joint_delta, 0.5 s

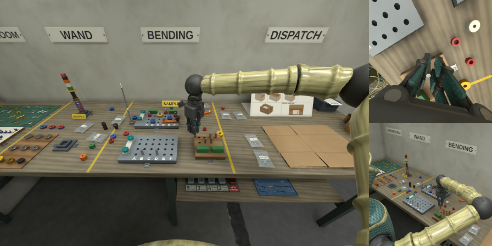R joints 113 25 73 105 -72 -78 23, 684 33 874, 1 0 -100, 78 -63 1, 10. Torso joints 459. Base. Head 7 37. Camera 137 11 1322, 79 10 -60, 12 -99 0

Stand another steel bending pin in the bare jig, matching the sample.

R504401523506516520601490 B500500500
